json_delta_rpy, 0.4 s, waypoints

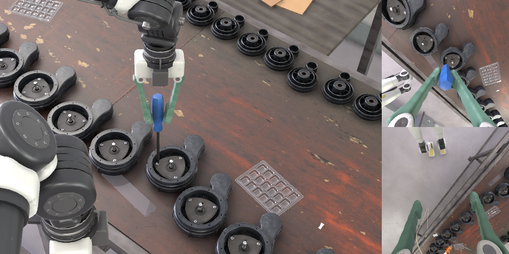R 425 86 405, 0 0 -100, 0 100 0, 124. L 572 570 191, -4 -14 -99, 100 -4 -3, 23. Camera 503 -343 1241, 10 64 -77, 99 -12 3

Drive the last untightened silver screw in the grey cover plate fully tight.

{"right": {"position": {"x": -0.2, "y": -0.2, "z": -0.1}}, "left": {"position": {"x": 4.0, "y": 0.9, "z": 0.3}, "rotation": {"roll": 4.4, "pitch": 4.8, "yaw": 47.6}, "grip": 0.00}}
